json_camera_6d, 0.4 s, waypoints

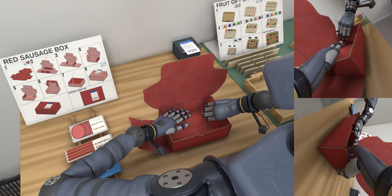R 282 70 998, -18 11 98, -95 23 -20, 41, tips 15 21 124, 21 79 125, 4 75 125, -13 74 122, -28 76 109. L 114 150 976, 41 46 79, -63 77 -12, 30, tips 56 -104 74, 26 -144 97, 4 -153 102, -18 -145 97, -40 -123 85. Base. Camera 832, -4 -67 -74
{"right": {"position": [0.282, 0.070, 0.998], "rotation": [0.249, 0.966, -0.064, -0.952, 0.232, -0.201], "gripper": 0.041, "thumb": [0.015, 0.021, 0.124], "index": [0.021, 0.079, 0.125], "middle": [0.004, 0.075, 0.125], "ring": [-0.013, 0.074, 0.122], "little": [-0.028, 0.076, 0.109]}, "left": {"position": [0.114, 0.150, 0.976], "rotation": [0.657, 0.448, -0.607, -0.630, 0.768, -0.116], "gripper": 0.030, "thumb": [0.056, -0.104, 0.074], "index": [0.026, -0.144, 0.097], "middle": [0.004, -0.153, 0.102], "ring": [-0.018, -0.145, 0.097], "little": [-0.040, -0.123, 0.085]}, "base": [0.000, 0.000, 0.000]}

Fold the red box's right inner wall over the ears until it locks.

{"right": {"position": [0.286, 0.070, 1.001], "rotation": [0.250, 0.966, -0.063, -0.951, 0.234, -0.200], "gripper": 0.026, "thumb": [0.016, 0.030, 0.123], "index": [0.021, 0.071, 0.125], "middle": [0.004, 0.071, 0.125], "ring": [-0.013, 0.070, 0.122], "little": [-0.028, 0.072, 0.109]}, "left": {"position": [0.116, 0.155, 0.978], "rotation": [0.653, 0.443, -0.614, -0.627, 0.772, -0.109], "gripper": 0.030, "thumb": [0.057, -0.103, 0.075], "index": [0.026, -0.144, 0.097], "middle": [0.004, -0.153, 0.102], "ring": [-0.018, -0.144, 0.098], "little": [-0.040, -0.123, 0.085]}, "base": [0.000, 0.000, 0.000]}
